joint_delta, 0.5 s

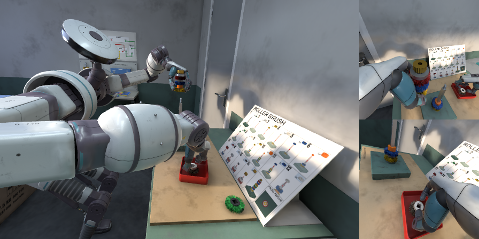R joints -22 101 53 119 107 -47 -10, 627 -318 865, -10 10 -99, 72 69 0, 18, tips 24 31 132, 25 85 134, 9 54 91. L joints 135 56 -67 133 82 -75 92, 591 47 1125, 0 -52 -85, -100 1 0, 47, tips 21 -24 153, 30 -92 155, 6 -92 154. Torso joints 284. Base. Camera 494 -872 1262, 11 94 -33, 99 -10 5

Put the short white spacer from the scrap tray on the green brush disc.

R490502492499493517496503t500500501i500501501m500501501 L501500500499501500499485t503464490i499524494m501513497 B500500500
